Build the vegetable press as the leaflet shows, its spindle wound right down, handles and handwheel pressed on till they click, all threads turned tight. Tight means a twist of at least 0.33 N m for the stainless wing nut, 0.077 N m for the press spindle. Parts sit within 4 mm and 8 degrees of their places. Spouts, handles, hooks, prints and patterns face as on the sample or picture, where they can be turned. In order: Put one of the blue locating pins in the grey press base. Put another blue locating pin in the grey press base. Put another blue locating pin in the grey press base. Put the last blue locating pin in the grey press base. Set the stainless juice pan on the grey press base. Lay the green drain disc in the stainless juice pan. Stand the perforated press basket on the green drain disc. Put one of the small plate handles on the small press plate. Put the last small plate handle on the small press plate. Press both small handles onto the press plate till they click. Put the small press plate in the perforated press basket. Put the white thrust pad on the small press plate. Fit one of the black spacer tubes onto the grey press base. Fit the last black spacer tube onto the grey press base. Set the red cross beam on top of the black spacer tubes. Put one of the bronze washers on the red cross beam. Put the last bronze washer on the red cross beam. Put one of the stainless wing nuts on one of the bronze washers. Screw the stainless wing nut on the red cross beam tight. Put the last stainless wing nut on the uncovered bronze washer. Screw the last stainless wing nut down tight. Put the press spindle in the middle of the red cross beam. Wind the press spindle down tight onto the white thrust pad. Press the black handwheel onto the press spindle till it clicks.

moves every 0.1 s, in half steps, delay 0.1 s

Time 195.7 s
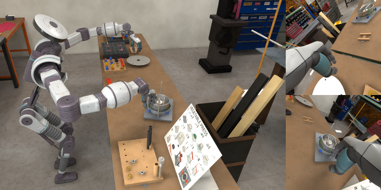C533 R515734585503600503563496577034t521531653i530585654m506585654e405684500 L490728816500600500411500546016t521460653i530424655m506424655e358687817

R502484388498530501500
R503486387498532504500
R506486388498532504500
R505490389497530502500
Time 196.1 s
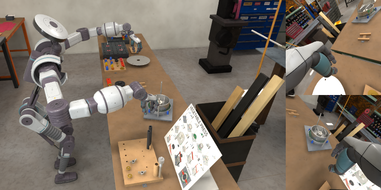C533 R516731562502600502579497561034t521531653i530585654m506586654e394686495 L490728816500600500411500546016t521460653i530424655m506424655e358687817

R505494393498528501500
R504502402498526501500
R505510431498520501500
R503516456498512501500
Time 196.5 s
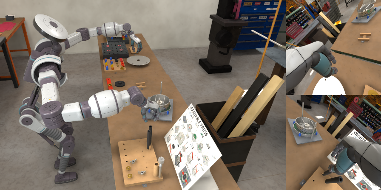C533 R517729539501600501590499543034t521531653i530585654m506586654e387688492 L490728816500600501411499546016t521460653i530424655m506424655e358687817

R502514482497506500500
hold
hold
hold
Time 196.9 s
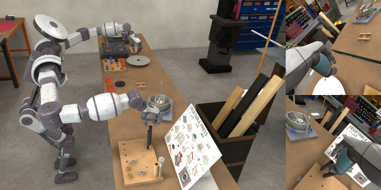C533 R518732533501600500593499538035t521531653i530585654m506586654e385688491 L490728816500600501411499546016t521460653i530424655m506424655e358687817

R500516500
R500532500
R499536498501500502500
R500528500t500501500i500499500m500499500
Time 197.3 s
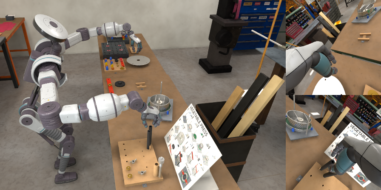C533 R518735533501600500593499538035t521531653i530585654m506586654e385688491 L490728817500600501411499546016t521460653i530424655m506424655e358687817

R500518500t500504500i500496500m500496500
R500508500
Ri500496500m500496500
Rt500503500i500496500m500496500
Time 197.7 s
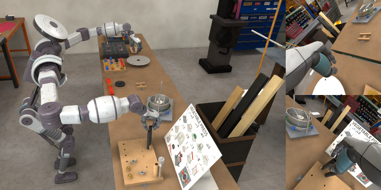C533 R518739533500600500593500538029t522534653i530582654m506583654e385688491 L490728816500600501411499546016t521460653i530424655m506424655e358687817

Ri500496500m500496500
Rt500503500i500496500m500496500
Rt500503500i500496500m500496500
Rt500503500i500496500m500496500
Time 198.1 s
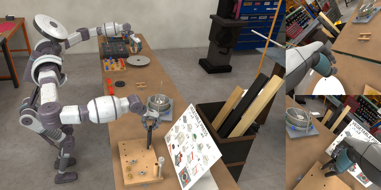C533 R517739533500600500593500538021t522536653i530578654m506578654e385688491 L490728816500600501411499546016t521460653i530424655m506424655e358687817

Rt500503500i500496500m500496500
Rt499503500i500496500m500496500
Rt499499500i500495500m500496500
Ri500499500m499500500
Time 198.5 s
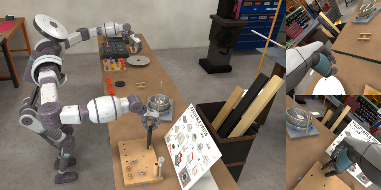C533 R517739533500600500593500538015t522539653i530574655m506574654e385688491 L490728816500600501411499546016t521460653i530424655m506424655e358687817

Rt501505499i500498499m500500499
Rt501512497i500496498m500499499
R500498500t501513497i500495498m500497499
R500482500t501508498m500497499
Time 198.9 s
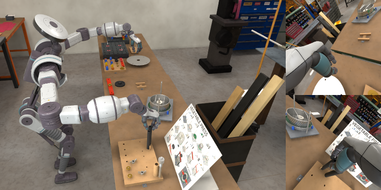C533 R517739533500600500593500538013t522540653i530572654m506573654e385688491 L490728816500600501411499546016t521460653i530424655m506424655e358687817

R500462500
R501440502
R502430503t501508498i499494498
R512436516500504500500t501509498i499493498m500496499
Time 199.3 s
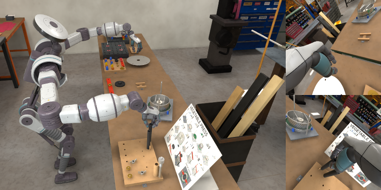C533 R517732533500600500593500538012t522541653i530573654m506573654e385688491 L490728816500600501411499546016t521460653i530424655m506424655e358687817

R522450531498508501500t501510497
R539458555498514501500t501511497i500492497m500496498
R556460576500518500500t501512497i500491497m501495498
R562466588500520500500
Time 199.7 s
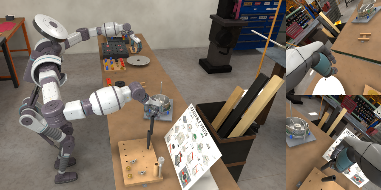C533 R522721539500600500595500532011t522541653i530572654m505572654e392686494 L490728816500600501411499546016t521460653i530424655m506424655e358687817

R563472593499522498500e581480538
R557474594499524498500e578476541
R551472596499524498500e578476545
R543472599499522498500e576478549
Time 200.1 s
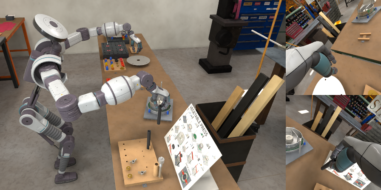C533 R534714559500600500599500517011t522541653i530572654m506572654e408682502 L490728817500600501411499546016t521460653i530424655m506424655e358687817

R537474604500522500500e571474552 Le498500501
R532470607500524500500
R525470608499524498500
R520470608499524498500
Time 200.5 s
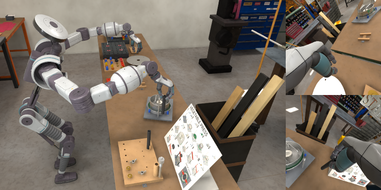C533 R542709580499600501600501500011t522541653i530572654m506572654e424677514 L490728816500600501411499546016t521460653i530424655m506424655e358687817

R516474609500524500500e566472569
R513474608500524500500e565468574
R511472610499524498500e559464576
R507472610499522498500
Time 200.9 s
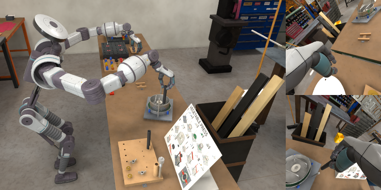C533 R545703603500600501598500482011t522541653i530572654m506572654e437671528 L490728816500600501411499546016t521460653i530424655m506424655e358686817

R505470611500522500500
R504472610500524500500
R503474611498524501500e548470596
R501474609498524501500e546466602
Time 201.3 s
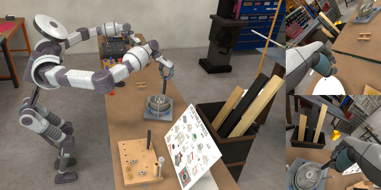C533 R546697626500600501594500466011t522541653i530572654m506572654e449665546 L490728817500600501411499546016t521460653i530424655m506424655e358687817

R501474612499522498500e541466606 Le500504500
R501478612499522498500e536472609
R499484609500524500500e534482613
R500484600500522500500e525478608
